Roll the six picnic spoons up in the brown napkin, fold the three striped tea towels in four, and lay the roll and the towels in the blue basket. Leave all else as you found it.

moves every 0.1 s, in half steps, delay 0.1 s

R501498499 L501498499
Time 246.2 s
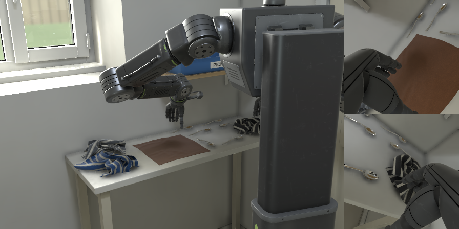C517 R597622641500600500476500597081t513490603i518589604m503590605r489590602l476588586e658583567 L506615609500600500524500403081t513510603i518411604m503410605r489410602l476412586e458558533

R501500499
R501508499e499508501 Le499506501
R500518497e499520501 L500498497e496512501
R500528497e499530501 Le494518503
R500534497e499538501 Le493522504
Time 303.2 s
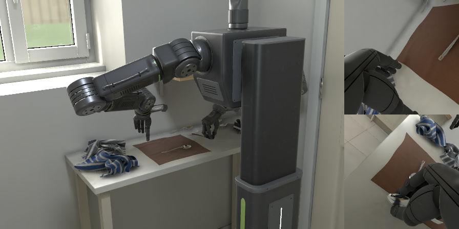C517 R543642640500600500412500453002t513531603i519542605m505548604r491535547l482535543e633585641 L473624600500600501517501402081t513510603i518411604m503410605r489410602l476412586e438562515

hold
Re498494507
Re497478520
Re495460535
Re492448544
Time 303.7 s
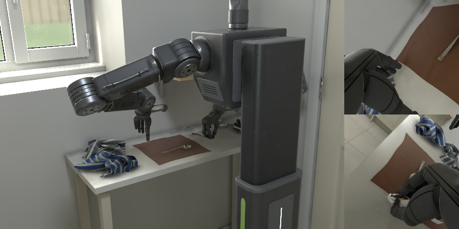C517 R542642640500600500412500453002t513531603i519542605m505548604r491535547l482535543e633584642 L473624600500600501517501402081t513510603i518411604m503410605r489410602l476412586e438562515

R501500499e489442546
Re485442545
Re482444542
R501498499e478444540
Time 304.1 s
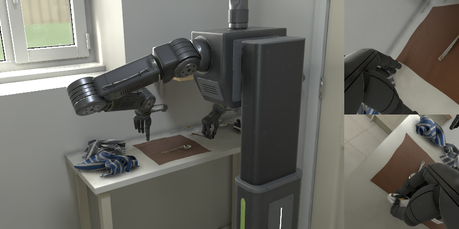C517 R542642640500600500412500453002t513531603i519542605m505548604r491535547l482535543e631574650 L473624601500600501517501402081t513510603i518411604m503410605r489410602l476412586e438562515

Re473444539
R494496497500510500500 L493496496500502500500
R482496492500524500500e481484515 L482492490500506500500
R471494486500534500500 L471488484500510500500
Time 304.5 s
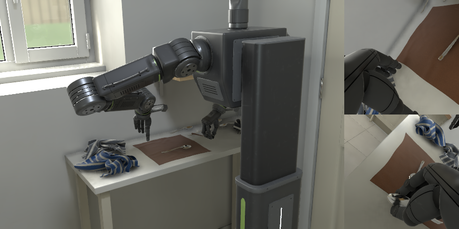C517 R542642640500600500411500454002t513531603i519542605m505548604r491535547l482535543e628565656 L473624600500600500517500401081t513510603i518411604m503410605r489410602l476412586e438562514

R464492485500540500500 L468486481500510500500
R464492485501542501500 L467486482500510500500
R465492486501544501500 L468486484500510500500
R465492486501544501500 L466486485500512500500
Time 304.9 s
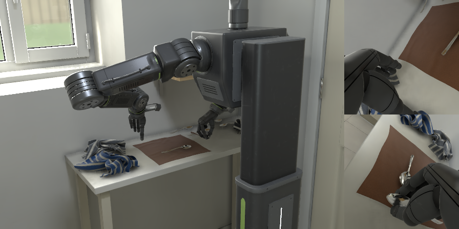C517 R536641638501600500403501475002t513531603i519542605m505548604r491535547l482535543e626568656 L468622598500600500511500401081t513510603i518411604m503410605r489410602l476412586e438556510

R465492486499544501500 L465486483500512500500
R464492488500544500500 L467486482500512500500
R464492488501542501500 L467486482500510500500
R464494488501542501500 L467486482500510500500
